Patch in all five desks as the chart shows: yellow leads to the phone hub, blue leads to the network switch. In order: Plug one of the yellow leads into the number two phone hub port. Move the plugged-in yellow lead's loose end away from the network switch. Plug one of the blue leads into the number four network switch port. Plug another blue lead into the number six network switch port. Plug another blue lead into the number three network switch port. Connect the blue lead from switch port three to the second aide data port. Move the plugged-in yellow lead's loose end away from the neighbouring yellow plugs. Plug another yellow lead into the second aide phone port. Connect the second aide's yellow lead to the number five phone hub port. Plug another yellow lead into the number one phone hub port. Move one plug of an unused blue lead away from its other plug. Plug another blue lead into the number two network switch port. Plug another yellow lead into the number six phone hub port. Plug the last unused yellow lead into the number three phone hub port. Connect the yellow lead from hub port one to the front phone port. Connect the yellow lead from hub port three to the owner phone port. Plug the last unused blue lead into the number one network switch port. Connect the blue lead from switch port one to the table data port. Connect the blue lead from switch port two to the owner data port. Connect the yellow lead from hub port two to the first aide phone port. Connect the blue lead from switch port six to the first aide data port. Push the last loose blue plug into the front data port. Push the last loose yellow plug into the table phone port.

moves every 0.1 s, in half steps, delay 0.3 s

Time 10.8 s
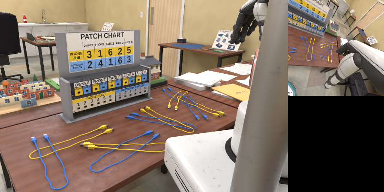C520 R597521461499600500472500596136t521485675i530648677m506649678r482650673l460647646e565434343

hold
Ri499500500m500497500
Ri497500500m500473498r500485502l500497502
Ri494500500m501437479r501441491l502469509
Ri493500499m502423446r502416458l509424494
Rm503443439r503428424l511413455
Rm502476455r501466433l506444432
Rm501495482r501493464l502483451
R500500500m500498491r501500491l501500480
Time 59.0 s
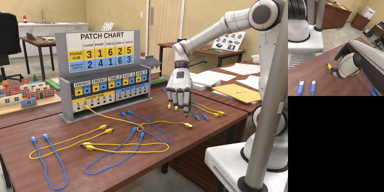C520 R557601490518598491456500410022t521536677i521597678m509561605r486557594l470556585e607498451

R527498533502544500500
R527498533502544500500
R529500534502546500500
R529502534502546500500
R529504534502544500500
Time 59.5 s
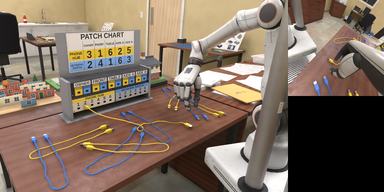C520 R563601499513598484421500438022t521536677i521597678m509561605r486557594l470556585e614496448

R530510536502544499500
R530518536502544499500
R524530527504534501500
R515540514504522501500
R507540506502512499500
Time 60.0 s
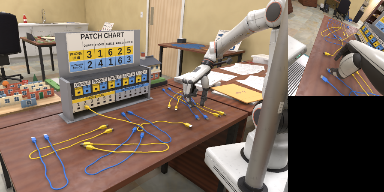C520 R571604509505598480403500476022t521536677i521597678m509561605r486557594l470556585e618496446

R502532500
R499516498
R500504498
hold
hold
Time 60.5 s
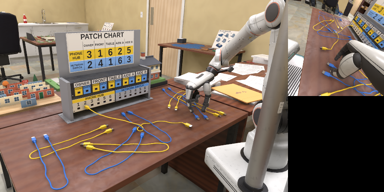C520 R572612510504598480401500484022t521536677i521597678m509561605r486557594l470556585e618496448

R500500500t500503500i500497500
R498502500500502500500t500501500i500498500m500500499
R497506497t500501500r500500499l500500499
R495508497500504500500m500501500r499500500l501500500
R495508497t500501500i500498500m500501500r500500499l500500499
R495508497502504500500m500500501r500500501l500500501
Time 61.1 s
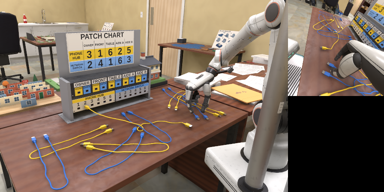C520 R571613510504598480401501484020t522538677i522596678m509561605r486557594l470556585e618496448

R497510497m499500500r500500499l501500500
R500508498t500501500i500498500m500500501r500500501l500500501
R500508500500500502500t500501500m500500499r500500499l500500499
R500508500l500500499
R502508499t499501500m500500501r500501500l501500500
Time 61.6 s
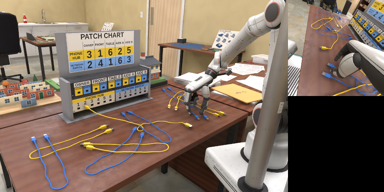C520 R570615509503598481401501487018t522538677i522594678m509562605r486557594l470556584e618496448

R502508499r500500501
R502508500t500501500
R500508500
R500508498
R500508498
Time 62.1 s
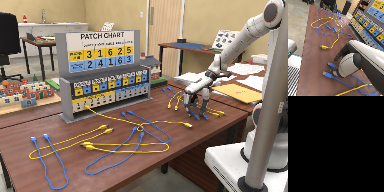C520 R570618509503598480401500487016t521540677i522593678m509562606r486557594l470555584e617496450

R500498498
Ri499500500
hold
R502500500
hold
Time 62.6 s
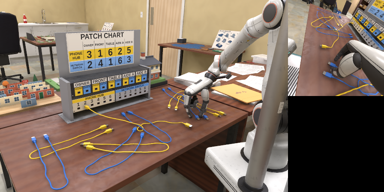C520 R570619509503598480401500487016t522540677i522593678m509562606r486557594l470555584e617497450

hold
R500502498t499503500i500496500
R500506498t500505500i501494500
Ri501494500
Rt500506500i501493500
R500506498t499507500i500494500
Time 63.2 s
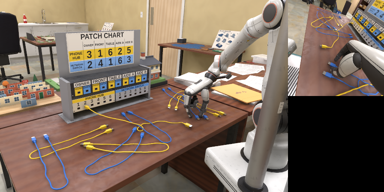C520 R570619509502598480401500487015t522541677i521591679m509562606r486557594l470555584e617497450

Ri500494500
R500508498500502502500t499509499i500493500
R500510498500506502500t500510499i501493500
R499514498t499510499i501493500
R499516496t499511498i501494499
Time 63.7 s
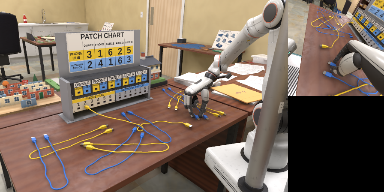C520 R570619510503598481401501489006t522544678i523580679m509562606r486557594l470555584e617496450

Rt500510497i501495498m500500499r500500499
Rt500515495i502490496m500500496r500501497l500501497
Rt500520494i502486494m500499495r500500496l501500496
Ri502485494m500500495r500500496l501500496
R497514495t501524493i503482493m500500495r500500496l501501496
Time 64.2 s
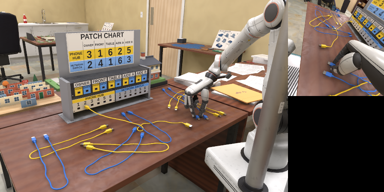C520 R570619510504598481400502490003t522545678i523576678m509562603r486557592l470556583e618496449

R497504495t502536487i505471487m500500495r500500496l500501496
R497492495t504545482i507463482m500500496r500500496
R499478498i507461480m500500496r500501496l500501497
R502470500t505535487i505466483m500500496r500501496l500501497
R502480500t505527491i504472488m500500496r499501496l500501497
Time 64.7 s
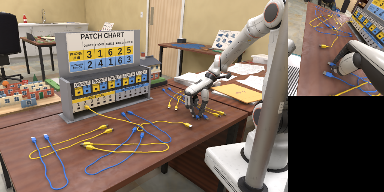C520 R570618509503598480401501490000t520549677i524577679m509562596r486557586l470557577e618496449

R500492500t505520494i503479492m500500496r499501496l500501497
Ri503480492m500501496l500501497
Rr500502498l500501498
R500496498m500502498l500501499
R496484501
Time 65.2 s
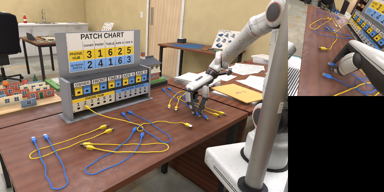C520 R570614509502598480400500490001t521548677i524577679m509562590r486558580l469559572e618496446

R491470504500502500500r499502499
R480466507500514500500
R468470511500528500500
R464474512500538500500t504523493i502477491
R464476512500544500500t505527491i504473488
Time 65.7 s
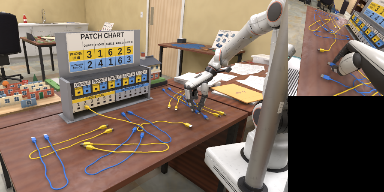C520 R566608511501598480400500497002t521548677i525577679m509564588r485561579l469560572e618495444

R467476510502546500500t505531489i505470486
R468478511503548503500t506534487i507466484
R469480509503548503500t506538485i508463482
R471482507502548500500t506542483i508460479
R471484507502548500500
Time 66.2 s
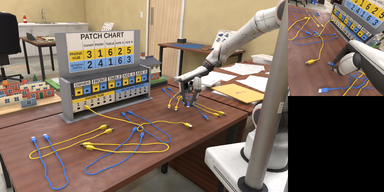C520 R556602514493598481408501538001t522548677i523576678m509564588r485561579l469560572e621495432

R473486508504546501500
R475486508504544501500i508461480
R476488506502540500500
R478490505502536500500
R481492503502532500500
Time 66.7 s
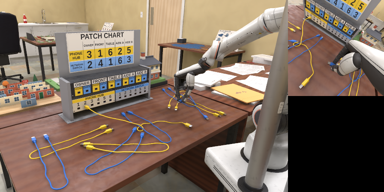C520 R549599516487598485429501571001t521548677i523576678m509564588r485561579l469560572e626495422

R483492504502530500500
R483492504502528500500
R481492503502528500500
R481494503502528500500
R481496503500528500500
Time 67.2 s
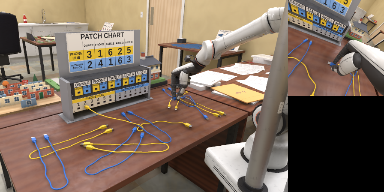C520 R543597518483598491457501590001t521548677i523576678m509564588r485561579l469560572e629496420

R481496503500530500500
R481494503500534500500
R478494505500538500500
R473496508500542500500
R469496509500544500500
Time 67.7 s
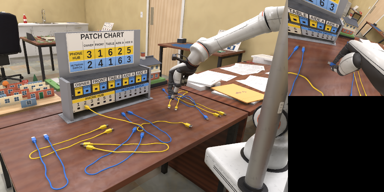C520 R537596520481598497486500599001t521548677i523576678m509564588r485561579l469560572e629495424

R467498508500546500500
R467498508500548500500
R467500510500548498500
R465502510500546498500
R462504511498546500500
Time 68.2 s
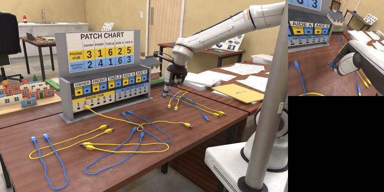C520 R529595523480598505524500597001t521548677i523576678m509564588r485561579l469560572e619495433

R460504513498548500500
R457504516498548500500
R456506518500542500500
R460514519500532500500
R467518518500522500500
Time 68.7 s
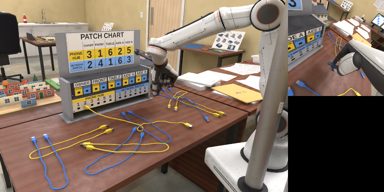C520 R517595527485598514568500574001t521548677i523576678m509564588r485561579l469560572e597499445

R477520519
R488516514
R499506506t507539484
Rt506536486i507465483
Rt506529490i506471487m500501499r500501499l500500499
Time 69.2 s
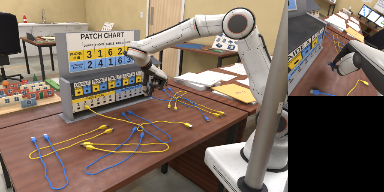C520 R510600532488598515577499564001t521548677i523576678m509564588r485561579l469560572e583506452

Rt505521494i504478491r500502498
R497502505t504518495i503482493r500501499
R487508517501504502500t504516495i503484494l501500501
R478516532501508502500t503516495m500499501
R469520542503510505500i503483494r500500501
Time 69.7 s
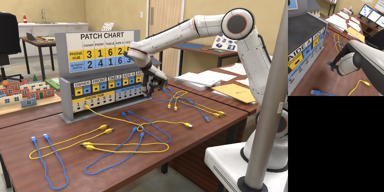C520 R510600532487598516577500564003t523547678i523577678m509565588r486562578l468560571e582506452

R469520544503510505500t503519495i503481493
R474512539503506505500t503521494i503480492
R478504530503504505500t503523493i504478491
R485498519t503524492i504476490
R491498510t502519495i503481493
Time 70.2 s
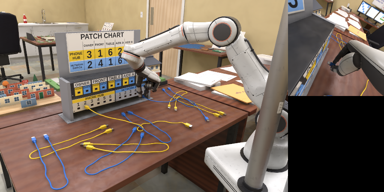C520 R501605544486597518582501558002t523547678i523576678m509564589r486562579l468560572e573514459

Rt502513497i502487496
hold
R502498500i502487495
hold
R502498500500498500500
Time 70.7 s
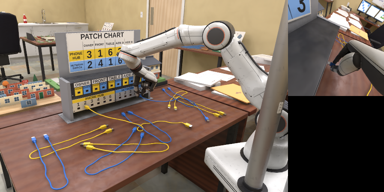C520 R499605546485597519582502557003t522546678i523577679m509564589r486562579l468560572e571516461

R500496502500494500500
R499496506500492500500
R496496507
R497498505
R497498505
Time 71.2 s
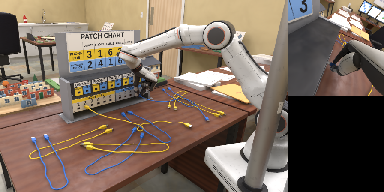C520 R499605547484597518580501560003t523546678i523576678m509564589r486562579l468560572e571516461

R499498504
R499498504t502515496i502486495
Rt503517495i503484494
Rt503519495i503481493
Rt504521494i504479492
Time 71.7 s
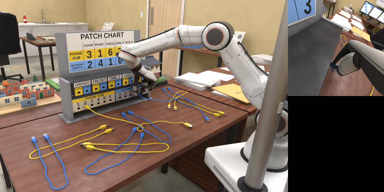C520 R498605548485597518580501560003t521546678i523577678m509564589r486562579l468560572e570517462

Rt504523493i504477491
Rt505525492i505474489
hold
R500498500i505475489
R503498497
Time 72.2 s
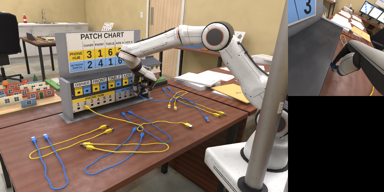C520 R498605548485597518580501560002t521547678i523576678m509564589r486562579l468560572e570517462

R505496495
R508498492t503524493i504477491
R509498490t503517495i503484494
R506496491t502513497i502488496
Ri502487495
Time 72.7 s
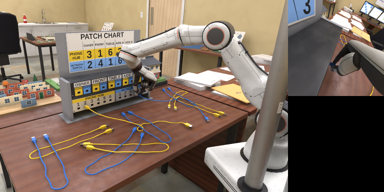C520 R498605547484597518580501560002t522547678i523576678m509564589r486562579l468560572e571516461

R504498499
hold
hold
hold
hold
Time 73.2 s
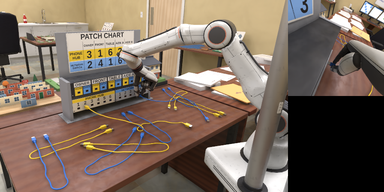C520 R499605546484597518580501560003t522546678i523576678m509564589r486562579l468560572e572515461

hold
R498496500
R496492501
R497494503
R497496505
R497498505
R499498504
R500498502
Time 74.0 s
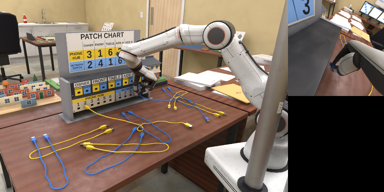C520 R498604547484597518580501560003t522546678i523576678m509564589r486562579l468560572e571516461

R500498502t502515496i502486495
R500498502t503517495i503484494
Rt503520494i503481493
Rt504522494i504479492
Rt504523493i504477491
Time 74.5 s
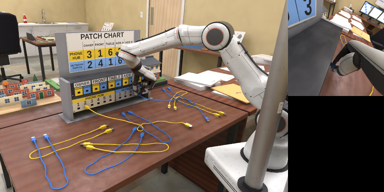C520 R498604548484597518580501560003t521546678i523576678m509564589r486562579l468560572e570517462

Rt505525492i505474489
R502496500
R502498499i505475489
R505498495
R508498492
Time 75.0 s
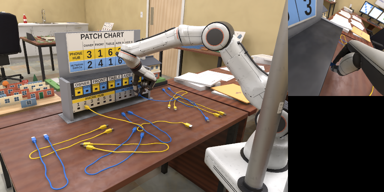C520 R498604548484597518580501560002t521547678i523576678m509564589r486562579l468560572e570517462

R509496490t503519494i503482493
R506496491t502513497i502488496
R505496495
hold
Ri502487495
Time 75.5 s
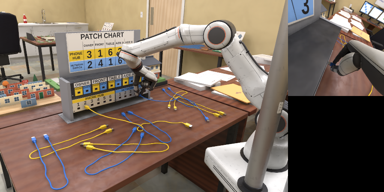C520 R499604546484597518580501560003t522546678i523576678m509564589r486562579l468560572e571516461

hold
hold
hold
hold
hold
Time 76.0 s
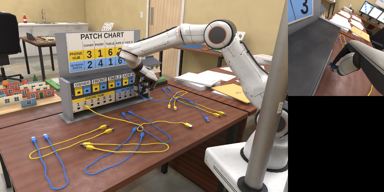C520 R499604546484597518580501560003t522546678i523576678m509564589r486562579l468560572e572515461

R501500502
R500500506
R500498506
R499496506
R497498505
R497498505
hold
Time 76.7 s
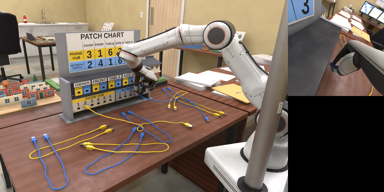C520 R499604548484597518580501560003t522546678i523576678m509564589r486562579l468560572e571516461

R500498502t503515496i502486495
Rt504517495i503484494
R500498502t504520494i503481493
Rt505522494i504479492
Rt505523493i504477491
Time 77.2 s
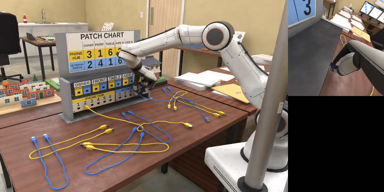C520 R498605548485597518580501560002t521547678i523577678m509564589r486562579l468560572e570517462

Rt505525492i505474489
R500498500
R503498497i504475490
R505498495
R508498492t504522493i504479491
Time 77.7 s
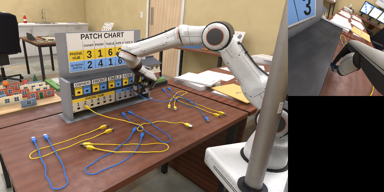C520 R498605548484597518580501560002t521547678i523576678m509564589r486562579l468560572e570517462

R509498490t504515496i503485495
R506496491t503513497i502488496
R505496495i502487495
hold
Ri502487495
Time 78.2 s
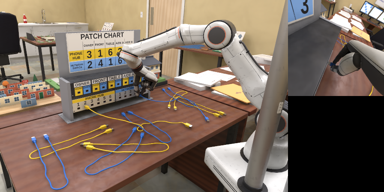C520 R499605547484597519580501560003t522547678i524577679m509564589r486562579l468560572e572515461

hold
hold
R498500500
R494502500
R494500500
R495496503
